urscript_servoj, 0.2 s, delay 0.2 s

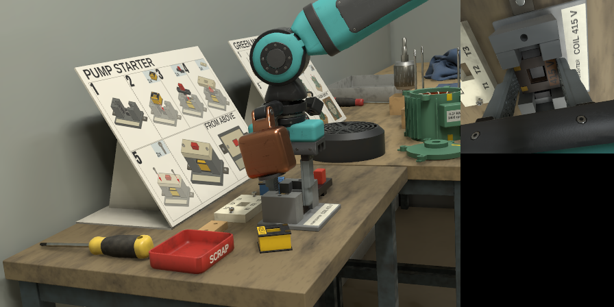R joints 0 8 109 0 64 -77, 700 0 795, 0 0 -100, -97 23 0, 46. Camera 544 1021 1090, 23 -95 -21, -97 -22 -9
servoj([-0.0001, 0.1341, 1.8938, -0.0014, 1.1109, -1.3424])
rq_move(149)

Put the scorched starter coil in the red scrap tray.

servoj([-0.0008, 0.1148, 1.8542, -0.0012, 1.1702, -1.3419])
rq_move(171)
